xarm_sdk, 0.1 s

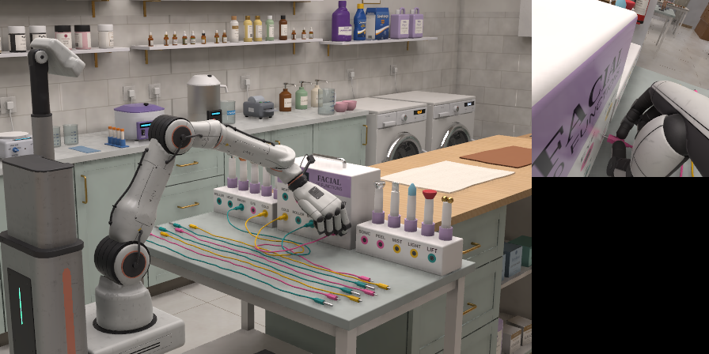R 728 -176 50, 36 1 -93, -1 -100 -2, 0, tips 25 51 155, 26 78 157, 9 64 90, -14 61 80, -31 59 73. Base. Camera -1011 -1598 746, 69 69 -22, 70 -71 0
arm.set_servo_cartesian([728.4, -176.2, 49.9, -178.8, -21.0, -1.2])
arm.set_gripper_position(0)
arm.move_thumb(24.9, 51.4, 154.8)
arm.move_index(26.2, 78.1, 157.2)
arm.move_middle(9.2, 63.8, 90.0)
arm.move_ring(-14.1, 60.8, 80.0)
arm.move_little(-30.8, 58.7, 72.8)
base.move(0.0, 0.0, 0.0)

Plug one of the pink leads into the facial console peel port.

arm.set_servo_cartesian([731.4, -176.1, 49.9, -178.8, -21.0, -1.2])
arm.move_thumb(26.4, 64.4, 148.8)
arm.move_index(28.7, 66.1, 150.2)
arm.move_middle(9.2, 63.9, 90.6)
arm.move_ring(-14.4, 61.2, 80.4)
arm.move_little(-30.4, 59.3, 72.8)
base.move(0.2, 0.0, 0.0)
